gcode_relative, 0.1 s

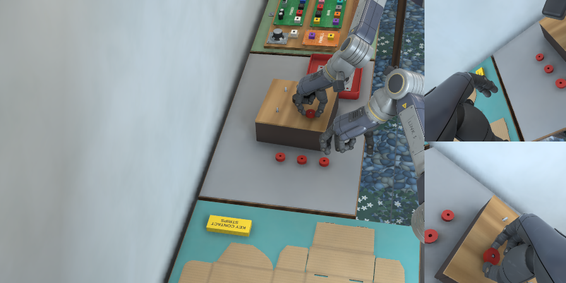R 506 -58 97, 0 0 -100, 99 -12 0, 11, tips 16 28 124, 15 66 125, 6 43 72, -10 40 64, -21 40 58. L 401 184 191, 0 0 -100, -100 0 0, 84, tips 15 3 125, 24 -96 125, 7 -96 125, -10 -40 66, -21 -39 59. Base. Camera 424 1342 1288, 19 -71 -67, -98 -17 -10

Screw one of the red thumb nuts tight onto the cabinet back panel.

T1 G91 G1 X0.8 Y0.6 Z0.0 A-0.2 B0.0 C-4.9 S0.0
T1 M100 (thumb) 0.7 7.0 -2.1
T1 M100 (index) 0.9 -6.8 -2.8
T1 M100 (middle) 0.1 0.2 -2.8
T1 M100 (ring) 0.0 1.0 -2.6
T1 M100 (little) -0.4 0.1 -3.2
T2 G91 G1 X0.0 Y0.0 Z0.0 A0.0 B0.0 C0.0 S83.9
